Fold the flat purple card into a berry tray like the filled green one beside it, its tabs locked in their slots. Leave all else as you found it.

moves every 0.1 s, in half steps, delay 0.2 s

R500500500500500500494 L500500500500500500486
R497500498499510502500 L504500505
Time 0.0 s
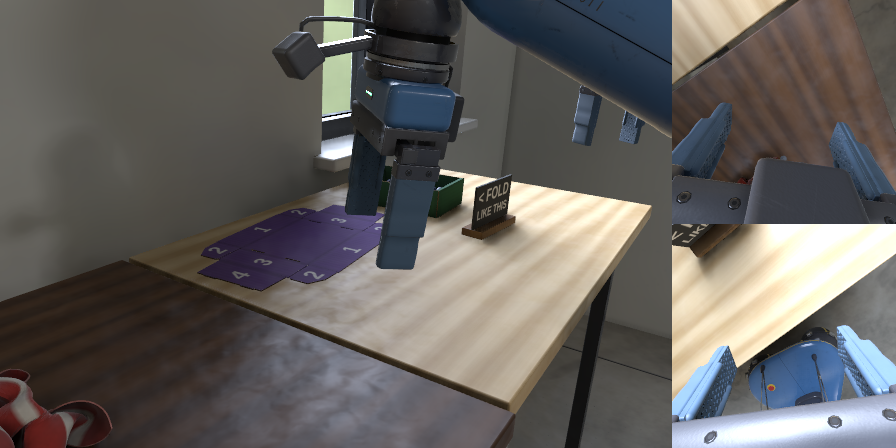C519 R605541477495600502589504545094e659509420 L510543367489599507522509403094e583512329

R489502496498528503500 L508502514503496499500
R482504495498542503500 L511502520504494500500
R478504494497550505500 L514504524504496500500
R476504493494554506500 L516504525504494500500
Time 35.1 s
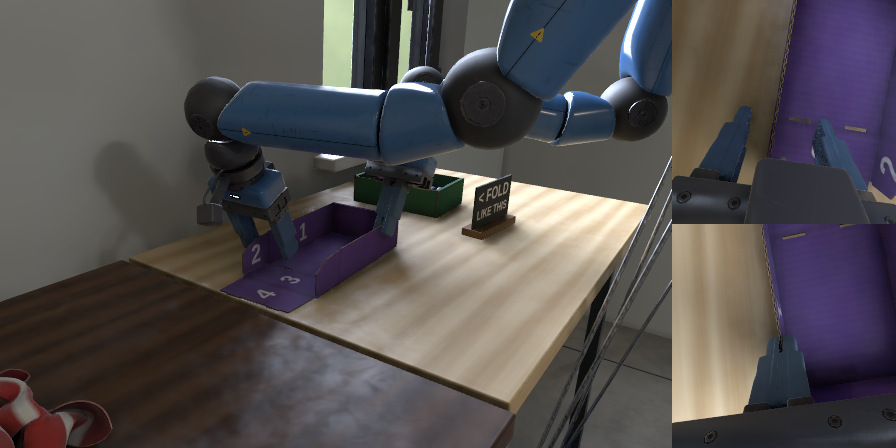C519 R520576463475588460415500553001e614529480 L478578449523590538585500448060e539517398

L515504462
L544502475
L554500494
L550498513
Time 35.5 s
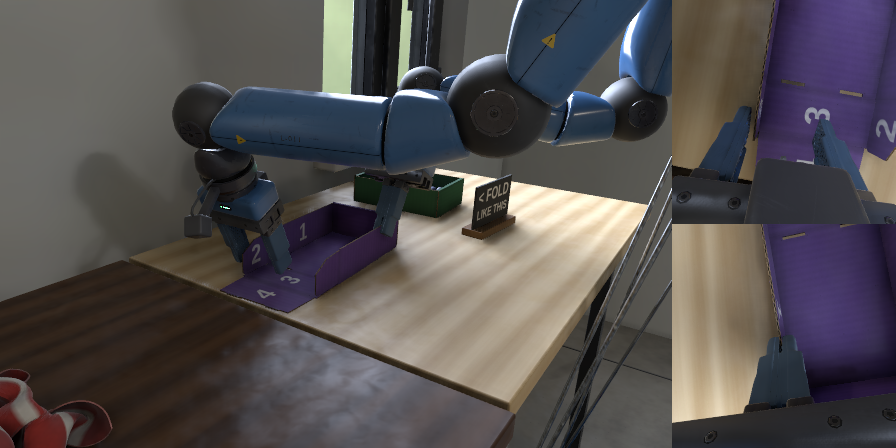C519 R520576463475588460415500553001e615529480 L477579441522590536585501448060e540518394

L539500532
L530500545
R501500503 L523500552
R503500506 L515500546
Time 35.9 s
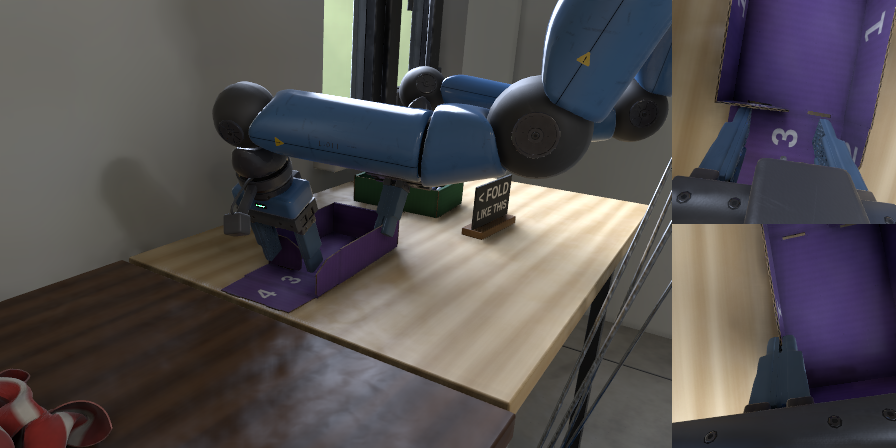C519 R520576463475588460415500553001e615529480 L488579444521591536585501448060e550523393

R505500507 L495500497
R506500506 L476498445
R506500506 L470498419
R503500506 L477500415
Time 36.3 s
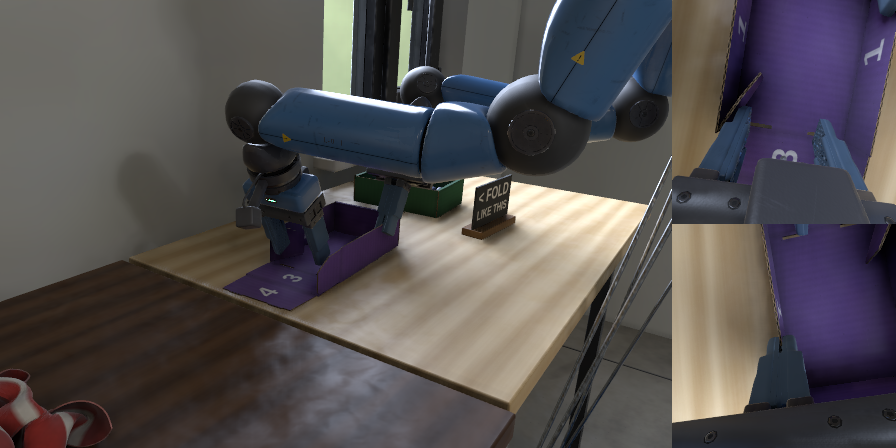C519 R521576465475588460415500553001e615529480 L489579447522591536585500448060e550523395

R505500507 L491500423
R507500508 L506500437
R507500508 L534500460
R505500507 L561500486
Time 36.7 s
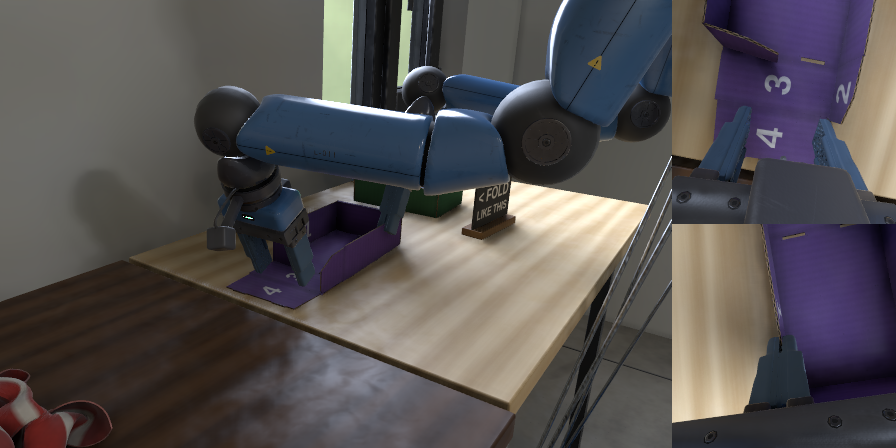C519 R522576466475588460415500553001e616529480 L486579430522590537585501448060e550523389

R505500507 L559500527
R505500507 L540500560
R505500507 L502500565
R504500509 L472500558
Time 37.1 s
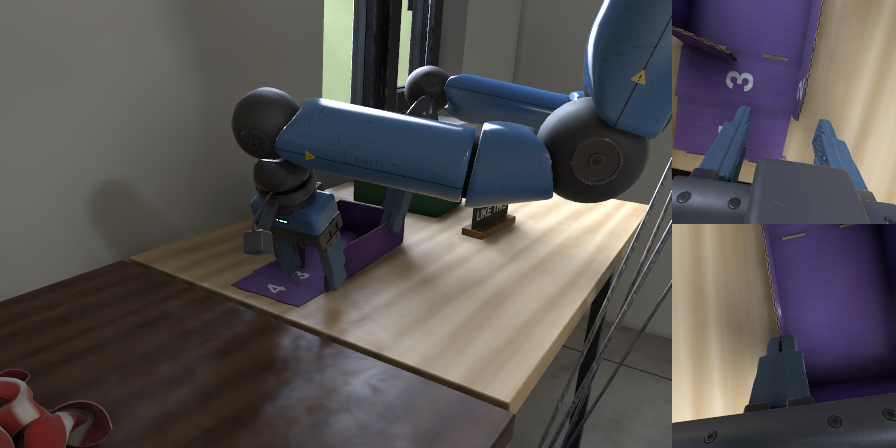C519 R523576468475588460415500553001e617529480 L497579431522591536585501448060e560527387

R502500508 L475500555
R504500505 L493500553
R503500502 L513498549500500500500
L527498545
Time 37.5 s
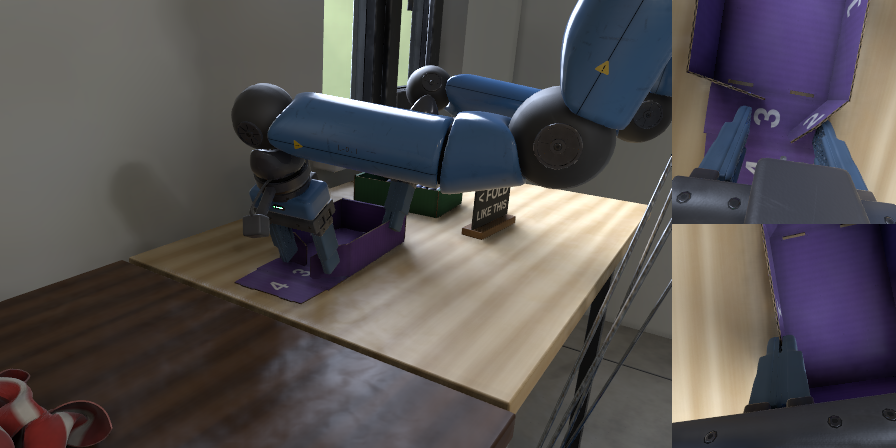C519 R524576470475588460415500553001e618529480 L493580444522591536585500447060e555525391

L534498540
L530498529
L492500486496500502500
L450500446490500506500
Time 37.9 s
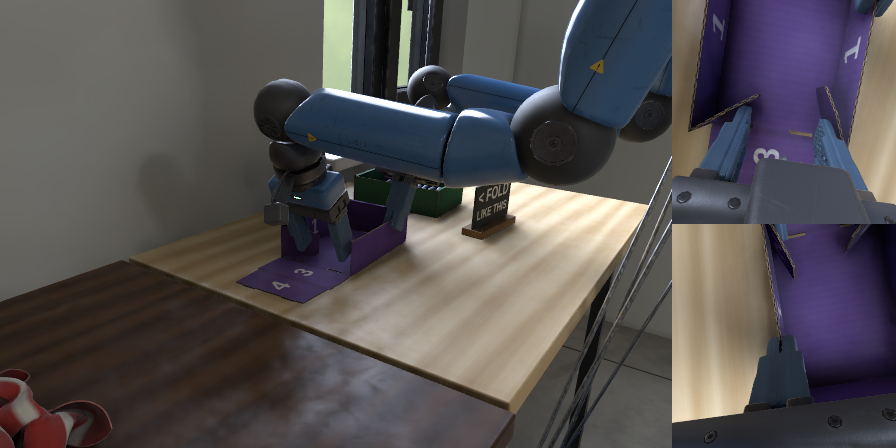C519 R524576470475588460415500553001e618529480 L499579453522591536585500447060e556525394

L438502428481502512500
L446506425474504517500
L451506428471504518500
L451506428470504520500
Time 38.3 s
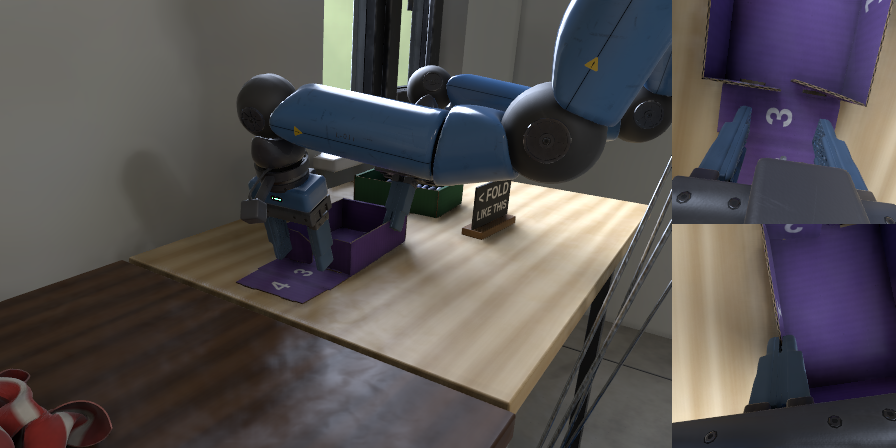C519 R524576470475588460415500553001e618529480 L490580442516595526585500447060e554524394

L452512427470504520500
L456516431471504518500
L473518459482504511500
L493516489
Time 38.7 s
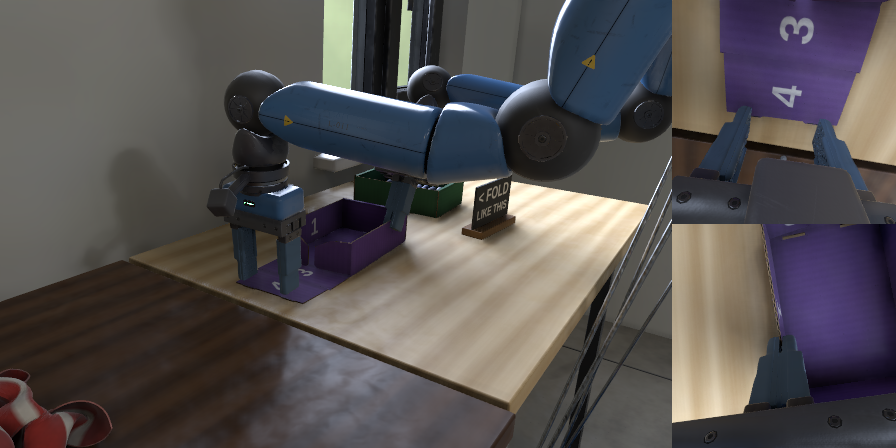C519 R524576470475588460415500553001e618529480 L480582428504600507583501444060e552524393

L500510500
hold
hold
L502502504497500498500
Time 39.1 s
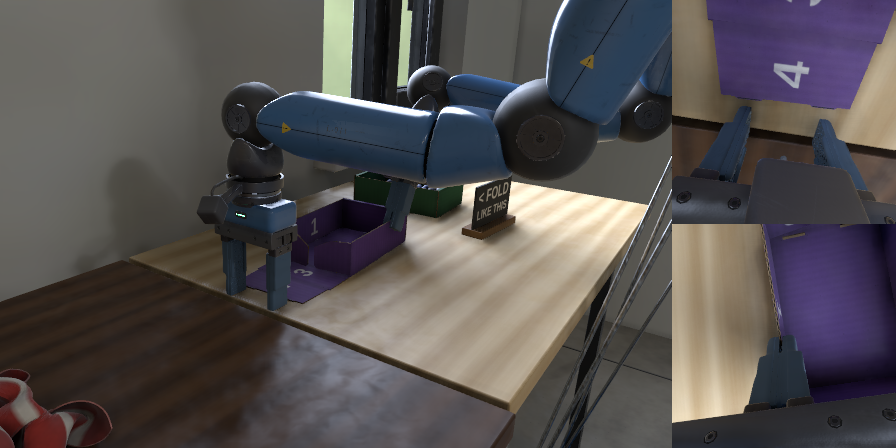C519 R524576470475588460415500553001e618529480 L477585423499600499582500443060e551523393

L507504508494500494500
L507502511
L508502514500500500500
L507500508507500508500
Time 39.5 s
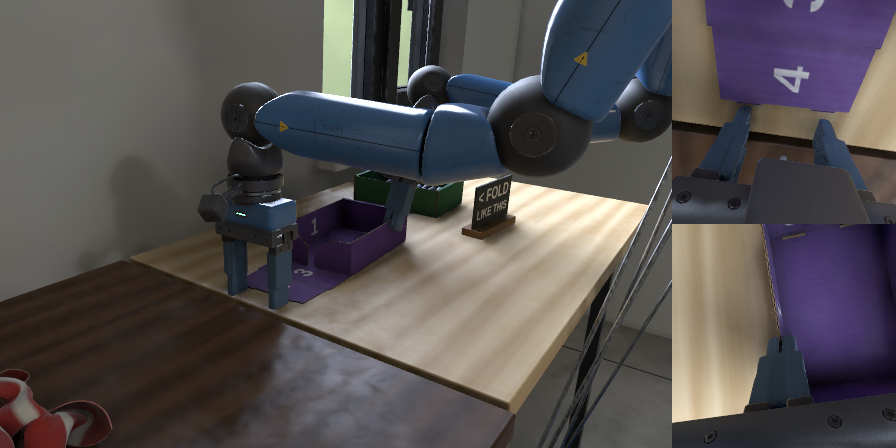C519 R524576470475588460415500553001e618529480 L477585424501600496582497443060e550523394

L506496506513500514500
L507496504510490510500
L509498505509484500500
L506500506511494485500
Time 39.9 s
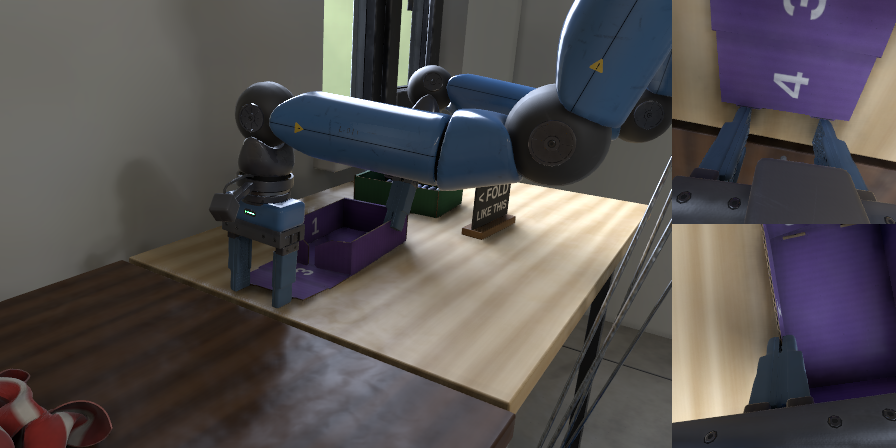C519 R524576470475588460415500553001e618529480 L478585425494600501583506445060e554525393

L503500506515504474500
L503496506522506473500
L503492506529502477500
L506488506532500481500
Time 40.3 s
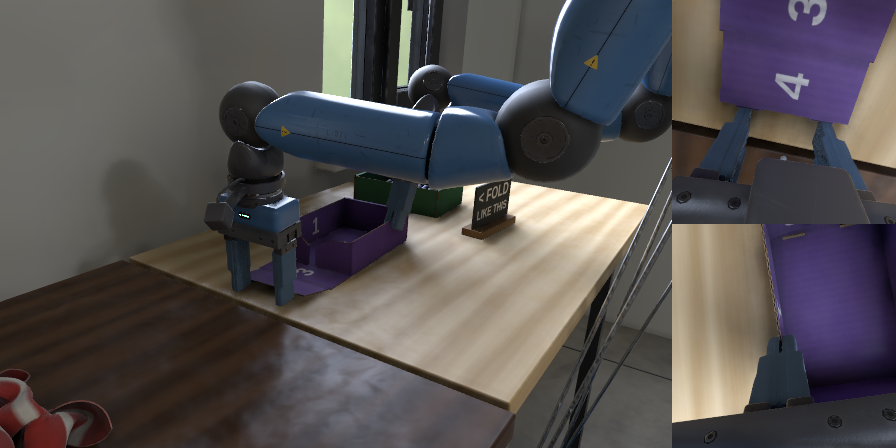C519 R525576470475588460415500553001e618529480 L479584425505599510585500448060e552524392

L506486506532500481500
L507482508532500479500
L507482511532500481500
L511496518520500489500
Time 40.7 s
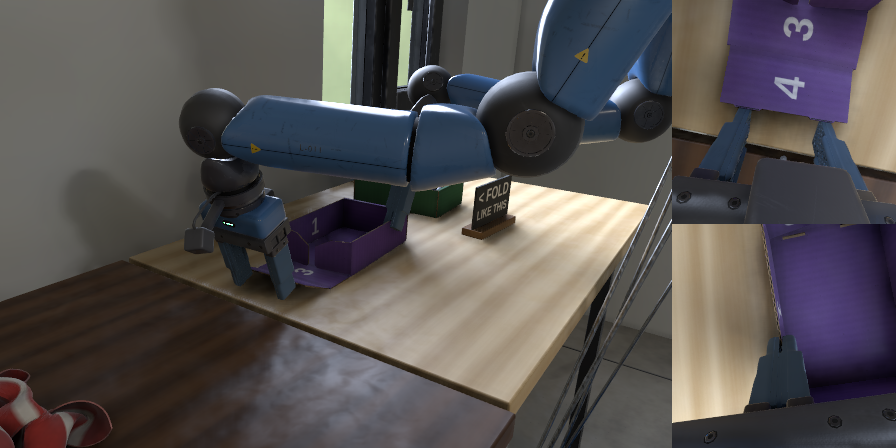C519 R524576470475588460415500553001e618529480 L479582427520593532585500447060e546522390

L516510525507500495500
L522512533
L524504539
L521494535496500502500
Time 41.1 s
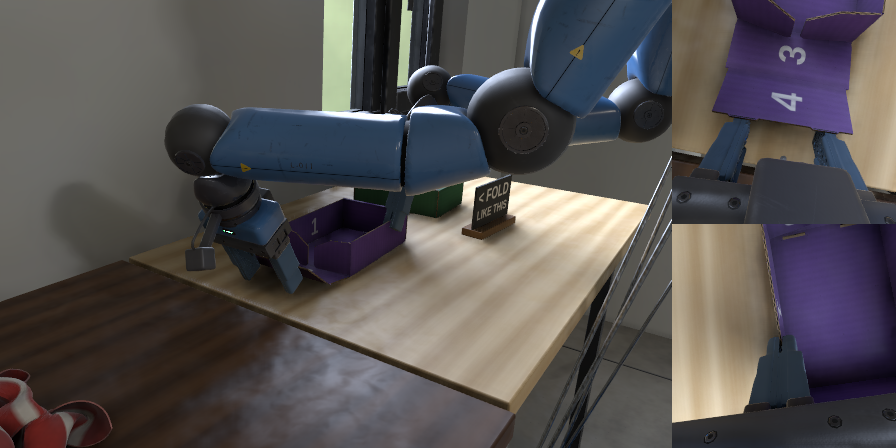C519 R524576470475588460415500553001e618529480 L482581430527586543585500447060e544521389

L520486530493500505500
L516478525488500509500
L516472525485500510500
R501500498 L516472528483500509500
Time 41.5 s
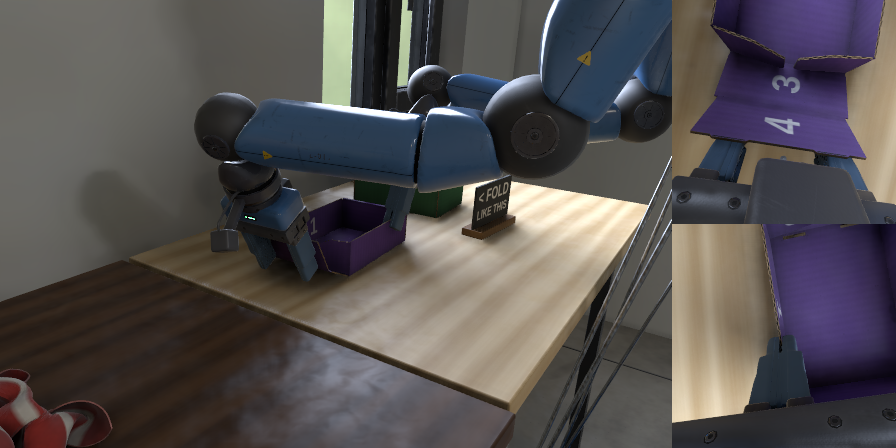C519 R524576470475588460415499553001e618529480 L486580437525588540585500447060e548522391

L517476531482500511500
L517480531481500512500
L518482529482500511500
L517484526483500509500
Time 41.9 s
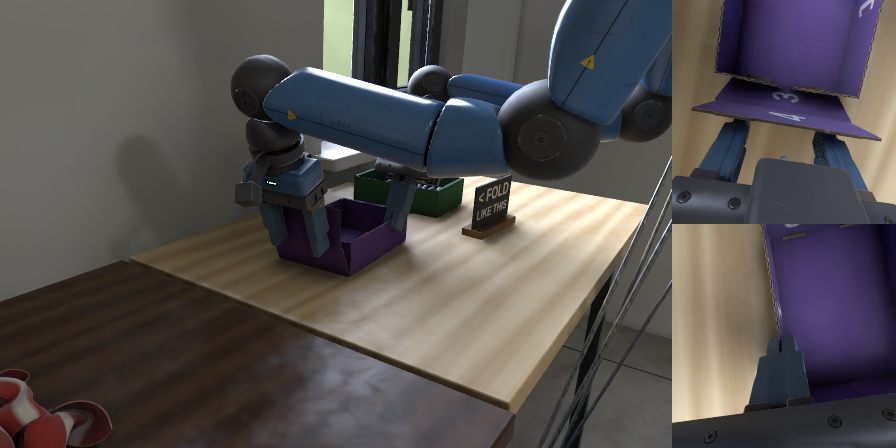C519 R524576470475588460415499553001e618529480 L490574444516595527585500447060e552524394

L517488526486500508500
L516490528486500508500
L520496530483500509500
L523504536482500511500
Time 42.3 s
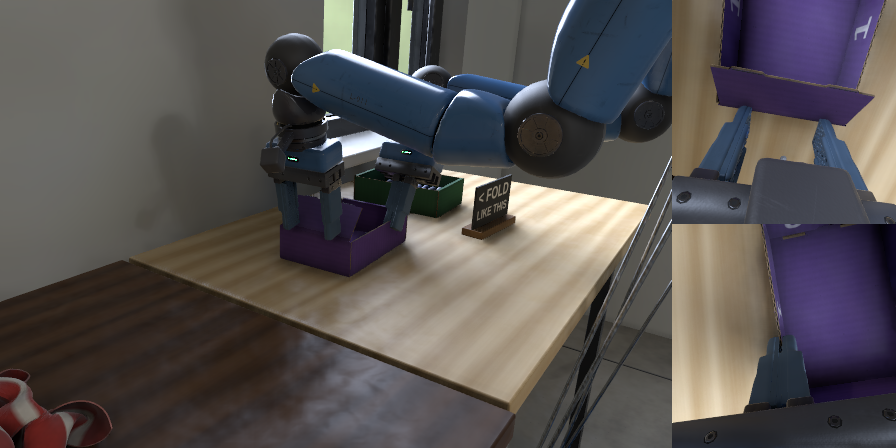C519 R524576470475588460415500553001e618529480 L494571450509599515585500447060e555524398

L524512539482500511500
L521520532489500507500
L516524525494500503500
L510530515494500503500
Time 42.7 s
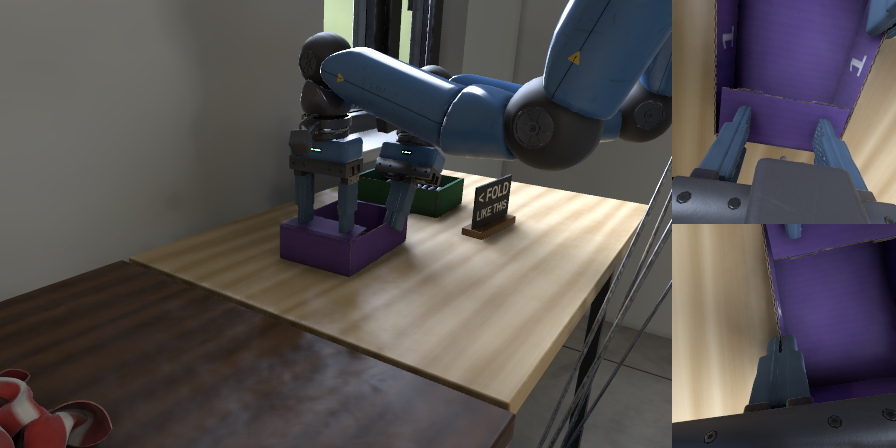C519 R524576470475588460415500553001e618529480 L499572458501600501585500448060e557523403

L503532506494500503500
L500532500495500504500
L499530497496500502500
L496528491
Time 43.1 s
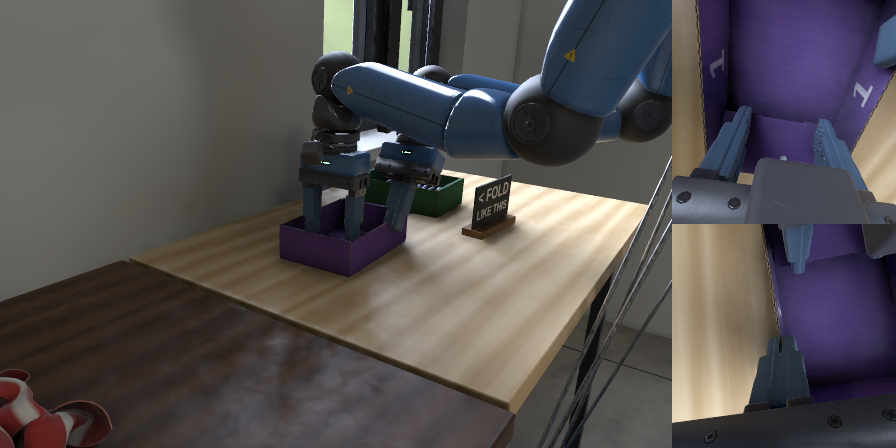C519 R524576470475588460415500553001e618529480 L500578461498600496585500448060e557523406

L492524486499500502500
L489516482499500502500
L489508482
L491502483
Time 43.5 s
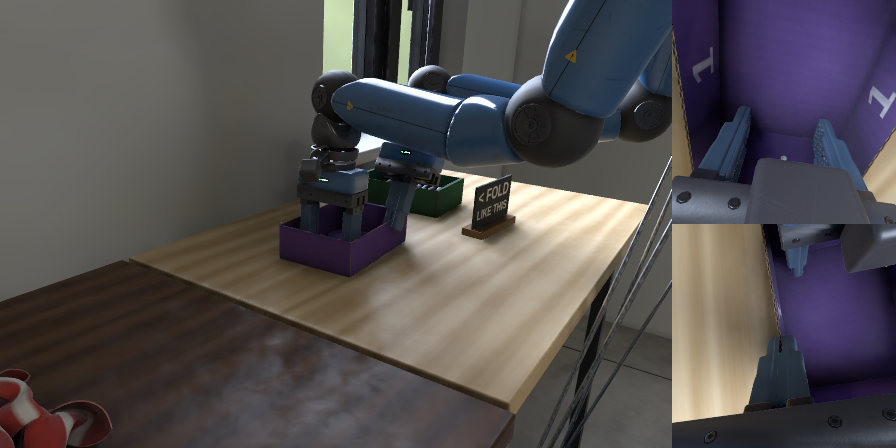C519 R524576470475588460415500553001e618529480 L499584459496600495585500448060e558523405

L491502483
L489502482
L488502481
L489502482
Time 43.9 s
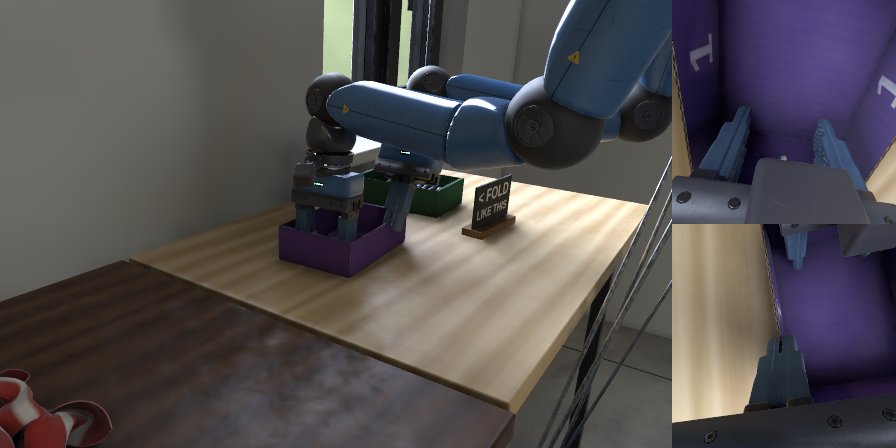C519 R524576469475588460415500552001e617529480 L498585456497600495585500448060e557523404

L492500486
L494500490
hold
hold
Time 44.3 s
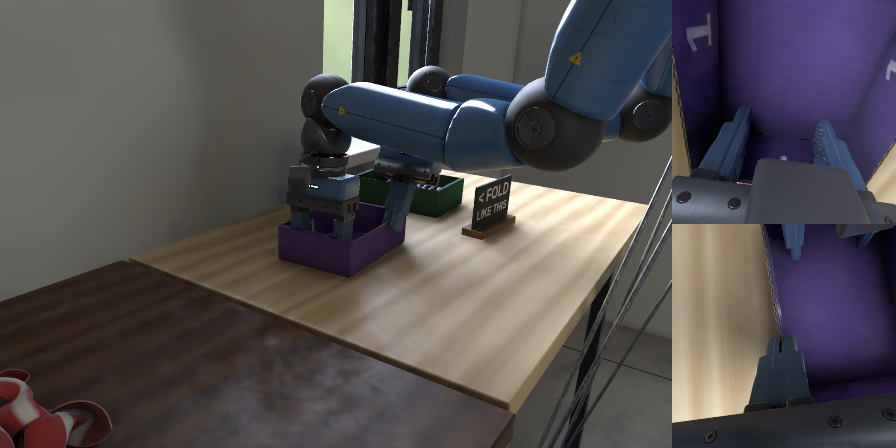C519 R524576469475588459415500552001e617529480 L496585454497600495586500448060e557523403

L503494506500502500500
L511484518503502499500
L509460517503502499500
L503442506
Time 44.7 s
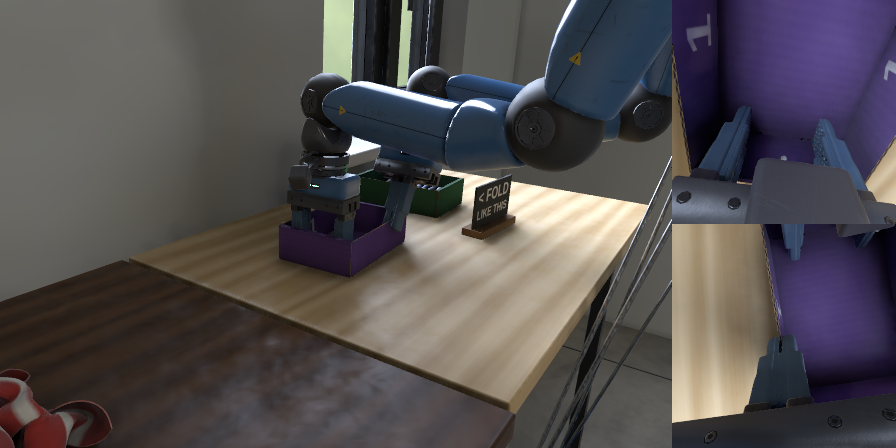C519 R524576470475588459415500552001e617529480 L497584455498600496586500448060e557523403

L498440499
L497450494
L492474486
L489496482
